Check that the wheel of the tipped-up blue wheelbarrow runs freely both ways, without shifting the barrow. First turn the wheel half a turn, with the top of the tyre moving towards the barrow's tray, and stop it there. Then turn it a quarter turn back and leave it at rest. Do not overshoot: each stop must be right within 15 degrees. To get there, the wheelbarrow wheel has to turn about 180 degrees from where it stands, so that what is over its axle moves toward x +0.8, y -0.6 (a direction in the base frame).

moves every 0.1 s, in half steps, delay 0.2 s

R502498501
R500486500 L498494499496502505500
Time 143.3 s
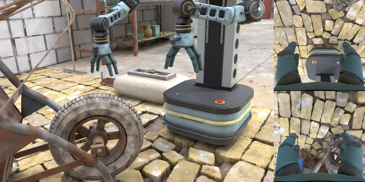C519 R455574546500600500578500438112t519434631i519566631m481566631r481434631e488497611 L541560492500600500422500562112t519566631i519434631m481434631r481566631e613512519

R500468500 L491488498493506512500
R500446497 L484478494488510521500
R501430498 L477470494483514530500
R500420500 L472464490479516535500
R502416501 L469460490476516538500
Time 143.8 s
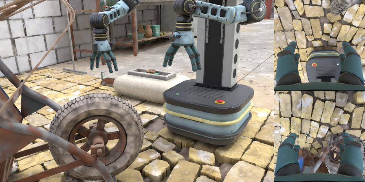C519 R455568546500600500578500438112t519434631i519566631m481566631r481434631e488496612 L539558492493600496424497565112t519566631i519434631m481434631r481566631e614513519

R502422501 L468460489475516539500
R504436501 L468460489477518540500
R504456501 L468462489477518540500
L468462489475518539500
R502488501 L468462489475518539500
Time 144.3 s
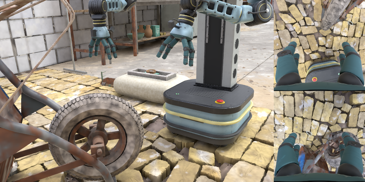C519 R455553546500600500578500438112t519434631i519566631m481566631r481434631e484492616 L532550489465592482434490574112t519566631i519434631m481434631r481566631e622514520

L468462489475518539500e539500494
L468462489477518540500
L466462487477518540500
L466462487477518540500
L466462487474518541500
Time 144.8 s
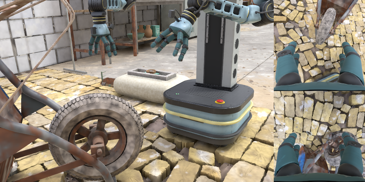C519 R455551546500600500578500438112t519434631i519566631m481566631r481434631e484492617 L524542486439575474448487584112t519566631i519434631m481434631r481566631e630515520

L466462487474518541500
L468462489475518542500
L468462489477518540500
L467464486477518540500
L467462486475518539500
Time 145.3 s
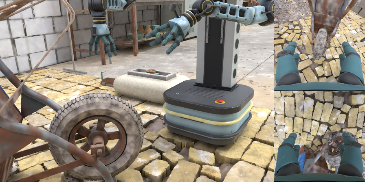C519 R455551546500600500578500438112t519434631i519566631m481566631r481434631e484492617 L516534484418550472463490592112t519566631i519434631m481434631r481566631e635514518

L467464486475518539500
L471466488478516536500
L475472489482512531500
L484480492488508521500
hold
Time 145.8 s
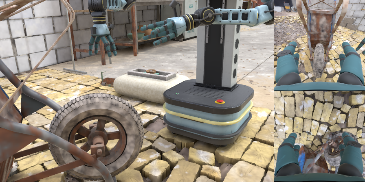C519 R455551546500600500578500438112t519434631i519566631m481566631r481434631e484492617 L509526481405522477476498597112t519566631i519434631m481434631r481566631e635512513

hold
L502498501499502502500
hold
hold
hold
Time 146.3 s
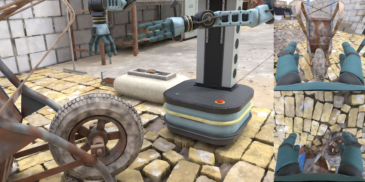C519 R455551546500600500578500438112t519434631i519566631m481566631r481434631e484492617 L507524480403514479479500598112t519566631i519434631m481434631r481566631e635511509

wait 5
R502500501 L502502501
R502508501e500510500 L502508501e500508497
R502516501e500520500 L502516501e500518497
R503526500e500528500 L503524500e500528497
R503532500e500536497 L503532500e498536499
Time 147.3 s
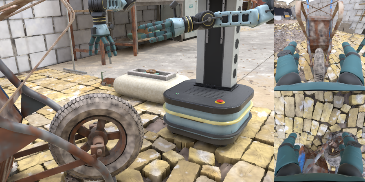C519 R455552546500600500578500438112t519434631i519566631m481566631r481434631e484492617 L507525480403514480479500598112t519566631i519434631m481434631r481566631e635511509

R503540500e500544497 L503540500e498544499
R500548500e501552498 L500550500e498550499
R500556500e501556498 L500558500e498554499
R500564500e503558497 L500564500e497556500
R502566501e503558497 L502564501e499556502
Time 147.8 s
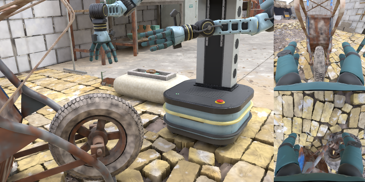C519 R455560546500600500578500438112t519434631i519566631m481566631r481434631e484500617 L507533480403514480479500598112t519566631i519434631m481434631r481566631e635519509

R502560501e501556498 L502560501e499554502
R502554501e500554500 L502554501e500554500
R502550501e500554500 L503552500e498554499
R502552501e500554500 L503552500e498554499
R502552501e501554498 L503554500e498554499
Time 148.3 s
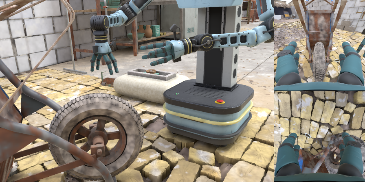C519 R455573546500600500578500438112t519434631i519566631m481566631r481434631e484511616 L507546480403514480479500598112t519566631i519434631m481434631r481566631e635530509

R502552501e500554497 L502552501e498554499
R500552500e500554497 L500554500e498554499
R500552500e500554497 L500552500e498554499
R500554500e501554498 L500554500e498554499
R503552500e501554498 L502552501e498554499
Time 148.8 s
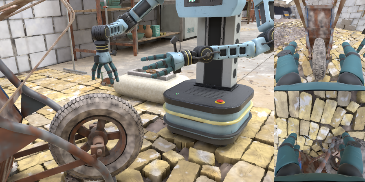C519 R455584546500600500578500438112t519434631i519566631m481566631r481434631e484522616 L507557480403514480479500598112t519566631i519434631m481434631r481566631e635541509

R503552500e500554500 L502552501e500554500
R502550501e500554500 L502550501e501554498
R500554500e501556498 L503554500e498554499
R500554500e501554498 L501554498e498554499
R500552500e501554498 L501554498e498554499
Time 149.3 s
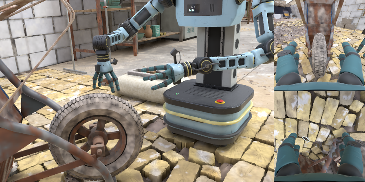C519 R455595546500600500578500438112t519434631i519566631m481566631r481434631e484534616 L507568480403514480479500598112t519566631i519434631m481434631r481566631e635552509

R502550501e500554500 L500550500e498554499
R502550501e500554500 L502550501e498554499
R502550501e500554500 L502550501e500554500
R500554500e500554497 L502554501e500554500
R500552500e500554497 L500554500e498554499
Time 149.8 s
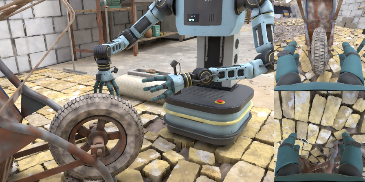C519 R455607546500600500578500438112t519434631i519566631m481566631r481434631e484545616 L507579480403514480479500598112t519566631i519434631m481434631r481566631e635563509

R500552500e498554499 L500552500e498554499
R503552500e500554500 L500552500e498554499
R502554501e501556498 L502554501e500554500
R500552500e501554498 L502552501e500554500
R500552500e501554498 L502552501e500554500
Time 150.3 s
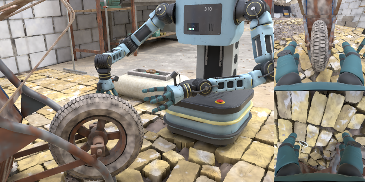C519 R455618546500600500578500438112t519434631i519566631m481566631r481434631e484556616 L507591480403514480479500598112t519566631i519434631m481434631r481566631e635575509

R500552500e498554499 L500552500e500554500
R500552500e500554500 L501552498e500554497
R500552500e500556500 L501554498e498554499
R502554501e500556500 L502554501e500554500
R503554500e500556500 L502554501e500554500
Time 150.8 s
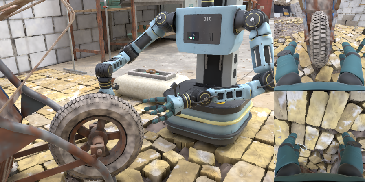C519 R455629546500600500578500438112t519434631i519566631m481566631r481434631e484567616 L507602480403514480479500598112t519566631i519434631m481434631r481566631e635586509

R500554500e500554500 L502554501e500554500
R500552500e500554500 L500552500e498554499
R500550500e500554500 L500552500e498554499
R500550500e500554500 L500550500e498554499
R500548500e500554500 L500548500e500554500
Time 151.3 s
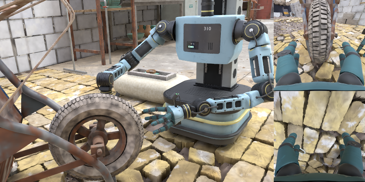C519 R455640546500600500578500438112t519434631i519566631m481566631r481434631e484578616 L507613480403514480479500598112t519566631i519434631m481434631r481566631e635597509

R500542500e499552502 L500542500e501554498
R500534500e499544502 L500534500e501546498
R500524500e499532502 L503526500e501532498
R500516500e500520500 L502516501e501520498
hold
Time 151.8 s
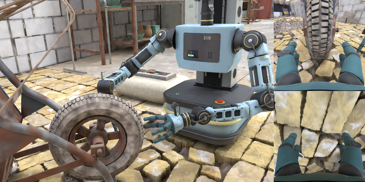C519 R455649546500600500578500438112t519434631i519566631m481566631r481434631e484589617 L507622480403514479479500598112t519566631i519434631m481434631r481566631e635608509

L500504500
hold
hold
hold
L481510497499500504500
L464522493499500510500
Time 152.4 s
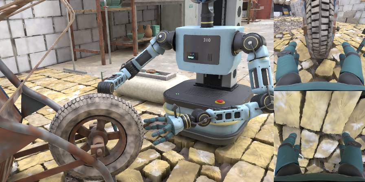C519 R455651546500600500578500438112t519434631i519566631m481566631r481434631e484592617 L507624480403514480479500598112t519566631i519434631m481434631r481566631e635611509

L442536488497500516500
L431546486497500519500
L423548486496500520500
L423548486495500519500
L434542489497500516500
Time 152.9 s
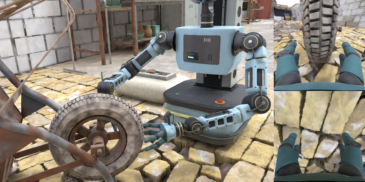C519 R455651546500600500578500438112t519434631i519566631m481566631r481434631e484592617 L497630478402505480479499598112t519566631i519434631m481434631r481566631e625611509

L448532491497500513500
L467520496
hold
hold
hold
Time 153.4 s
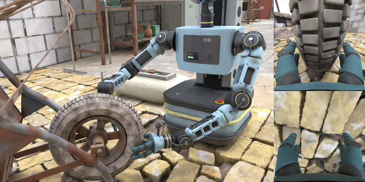C519 R455651546500600500578500438112t519434631i519566631m481566631r481434631e484592617 L486637476402494480480500598112t519566631i519434631m481434631r481566631e605606509

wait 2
Lt500488500i500512500m500512500r500488500
L498498499500498500500
Lt500489500i500511500m500511500r500489500
Lt500489499i500511499m500511499r500489499
Lt500498500i500502500m500502500r500498500
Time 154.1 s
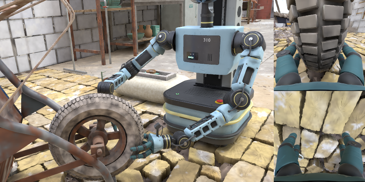C519 R455651546500600500578500438112t519434631i519566631m481566631r481434631e484592617 L485637476402495479479500598098t519557632i519442632m481442632r481558632e604606510

L503496500500500497500t500496501i500507501m500506501r500494501
L507480501502500491500t500493502i500513502m500509502r500489502
L512460502504500483500t500491501i500514502m500511501r500487502
L514430502506500471500m500508501
L514404502508500462500
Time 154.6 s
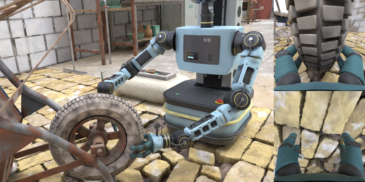C519 R455651546500600500578500438112t519434631i519566631m481566631r481434631e484592617 L485636476402497479479500598088t519552631i519447631m481452632r481552632e605606510

L506386499507500457500
L494380498509500455500e498464443
L480382496509500455500
L467386493509500455500
L454392490510500454500
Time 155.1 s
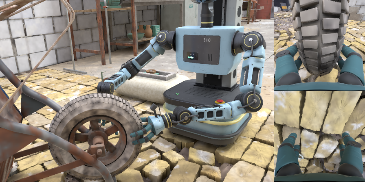C519 R455651546500600500578500438112t519434631i519566631m481566631r481434631e484592617 L487620476405524479479500598088t518552631i519448632m481452632r481552632e614606503

L443396487510500454500
L430406484510500454500
L423416483510502456500
L428432484509502464500i500510501m500511501
L442452488507500472500
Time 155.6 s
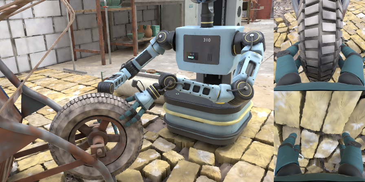C519 R455651546500600500578500438112t519434631i519566631m481566631r481434631e484592617 L479600474420557482479500598087t518552631i519449632m481450632r481553631e596588494

L464470493503500484500
hold
L493490499
hold
hold
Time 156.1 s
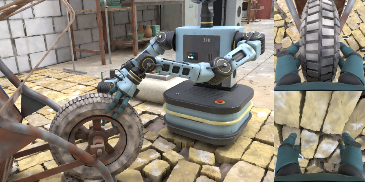C519 R455651546500600500578500438112t519434631i519566631m481566631r481434631e484592616 L468592472434574485478500598087t518552631i519449632m481449632r481553632e577567498

L500494500
Lt500496501i500505501m500506501r500494501
L503494500t500501500i500501500m500501500r500501500
L504492501t500502500i500498500m500498500r500502500
L507492501t500504500i500496500m500496500r500504500
L516496503499502507500t500510500i500489500m500488500r500510500
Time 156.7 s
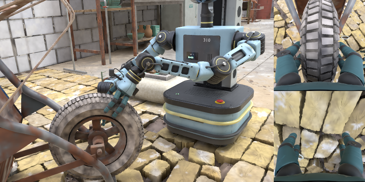C519 R455651546500600500578500438112t519434631i519566631m481566631r481434631e484592617 L468591472433573485478500598090t518553631i519448632m481448631r481554631e577567498

L532506506497500513500r500510500
L554524511495500525500i500493499r500506499e583588463
L575542516492500535500
L587562520493502543500
L586578522492502548500
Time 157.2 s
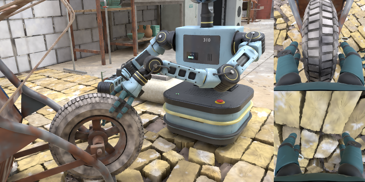C519 R455651546500600500578500438112t519434631i519566631m481566631r481434631e484592617 L473592473427566483478501598111t518564631i519437632m481436631r481564631e584574494

L577590520492502548500
L564602517490502549500
L547612513490500549500
L528618507490500549500
L510620503489500548500
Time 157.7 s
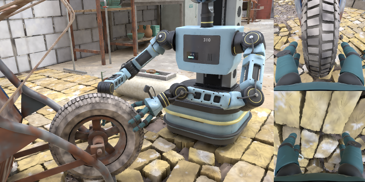C519 R455651546500600500578500438112t519434631i519566631m481566631r481434631e484591617 L488609476409538480479500598111t518564631i519436631m481436631r481564631e611599495

L493620499489500548500
L483608499488500545500
L477586496492500538500
L481558497494500526500
L489528501496500515500
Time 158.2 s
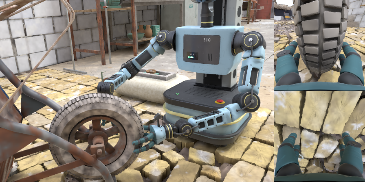C519 R455651546500600500578500438112t519434631i519566631m481566631r481434631e484591617 L488632476402504479479500598111t518564631i519436631m481436631r481564631e614608507

hold
hold
L501500498
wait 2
L498496499t500495500i500506500m500505500r500493501
L496496499502500501500t500489500i500512500m500511500r500487501
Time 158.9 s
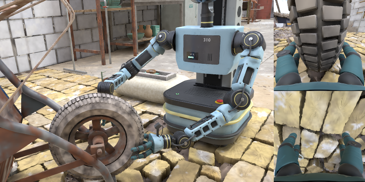C519 R455651546500600500578500438112t519434631i519566631m481566631r481434631e484591617 L486637476402495479479500598111t518564631i519436631m481436631r481564631e604606510

Lt500489500i500511500m500511500r500487501
L497498500t500489499i500511499m500510499r500489499
Lt500497500i500505500m500506500r500500499
L500496500501500498500i500503501m500502501r500498501
L507480501502500491500t500495502i500509502m500506502r500494502
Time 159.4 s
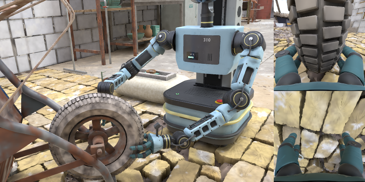C519 R455651546500600500578500438112t519434631i519566631m481566631r481434631e484591617 L485637476402495479479500598089t518552631i519447631m481448631r481549631e603605510

L512458502504500483500t500492502i500513502m500510502r500488502
L514428502506500471500
L513404503508500462500t500489500i500513500m500510500r500492499
L504388501509502458500e535478443
L493380499509502455500r500491500e501454428
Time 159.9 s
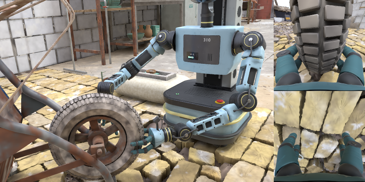C519 R455651546500600500578500438112t519434631i519566631m481566631r481434631e484592617 L487631476403507479479499598087t518553632i519450632m481451632r481546633e610607508

L478380495509502455500t501490501i500512501e466434422
L467386493510500454500e437420432
L454392490510500454500e409410447
L441400487510498454500e388396466
L428408484509498455500
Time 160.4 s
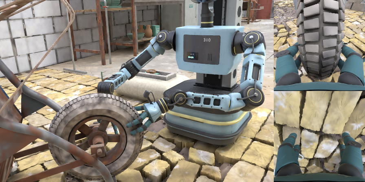C519 R455651546500600500578500438112t519434631i519566631m481566631r481434631e484592617 L485609476411541482480500598086t518552631i519449632m481449631r481548631e611598495

L420418483509498455500
L426436485506498461500
L438454490504498470500
L461474494501498483500
Lm500511501r500486501
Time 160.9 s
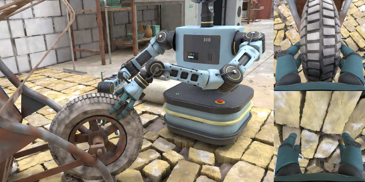C519 R455651546500600500578500438112t519434631i519566631m481566631r481434631e484591616 L471593473429569487481499598084t519550632i519450632m481450631r481550631e586575492

Lr500485501
Li500513500m500512501
Lt500495500r500487501
hold
hold
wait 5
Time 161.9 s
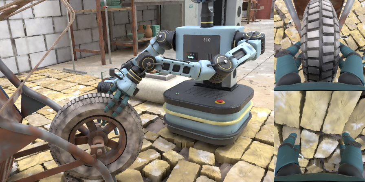C519 R455651546500600500578500438112t519434631i519566631m481566631r481434631e484591617 L468591472433573488480499598083t519549631i519450632m481450631r481550631e578565497

hold
Li500512500r500486501
L506504502496498507500
L522512505496498515500
L542530509492498525500
L562548513491498536500
L572568516490498544500
L574584517489498548500m500511501r500486502
L567596517489498548500r500484502e621610517
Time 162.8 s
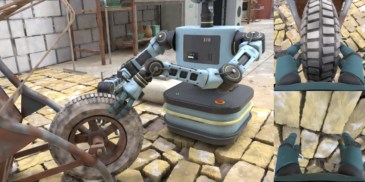C519 R455651546500600500578500438112t519434631i519566631m481566631r481434631e484591617 L473594473425565485480499598083t519549631i519450632m481450631r481550631e588577492

L555604515490498546500
L542610512490498546500
L529614509488498545500
L517618504488498545500
L502620501488498545500
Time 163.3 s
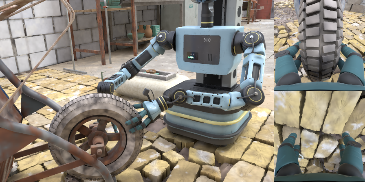C519 R455651546500600500578500438112t519434631i519566631m481566631r481434631e484592616 L486611476408533481480499598085t519550631i519450631m481449632r481548632e612599495

L493610499491498539500
L487592500493496533500
L487562500495496522500t499490502i501511501m501510501r501489500
L489534501
L493514502499498504500
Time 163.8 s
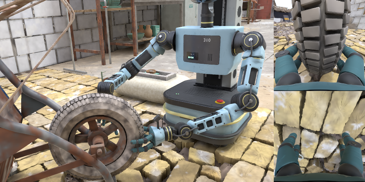C519 R455651546500600500578500438112t519434631i519566631m481566631r481434631e484592617 L487632476402501481481499598086t519552630i519450631m481450632r481546633e610607508

Li501513501m501510501r501492500
L497500500
L497500500
Lt500493501i501510501m501508500r501495500
Lt500498500i500503500m500502500r500498500
L500500500t500501500i500499500m500499500r500501500
L504500501t500503500i500497500m500497500r500503500
L513500503500498497500t500505500i500495500m500495500r500505500
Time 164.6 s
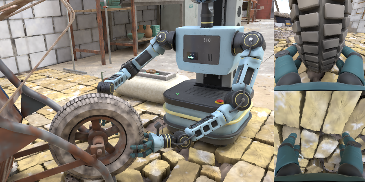C519 R455651546500600500578500438112t519434631i519566631m481566631r481434631e484592617 L486636476402495480480500598087t518551631i519448631m481450632r481544633e605606510

L538502508502498488500t500514500i500485500m500487500r500518500
L565498513504498480500t500512500i500488500r500518499
L591476519506500474500m500491499
L606450523506500471500r500506498
L607422524506502474500r500503499
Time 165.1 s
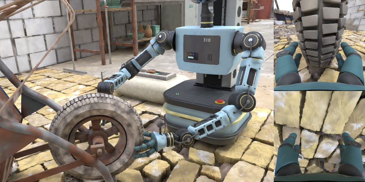C519 R455651546500600500578500438112t519434631i519566631m481566631r481434631e484592617 L491637477402501479479500598112t518565631i519435631m481438632r481559633e613609510

L600406524505502475500i500501500
L583408522504502480500e592474470
L564420517503502484500m500499500
L541446511
hold
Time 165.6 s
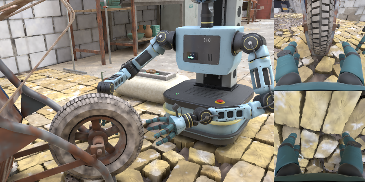C519 R455651546500600500578500438112t519434631i519566631m481566631r481434631e484592617 L511623481404520480479500598112t518566631i519434631m481435631r481566631e639609507

hold
hold
L500498500
hold
hold
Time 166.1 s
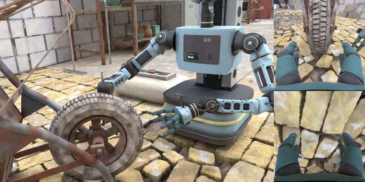C519 R455651546500600500578500438112t519434631i519566631m481566631r481434631e484592616 L516616482405524480480500598112t518566631i519434631m481434631r481566631e644607504

hold
L498498499
hold
hold
hold
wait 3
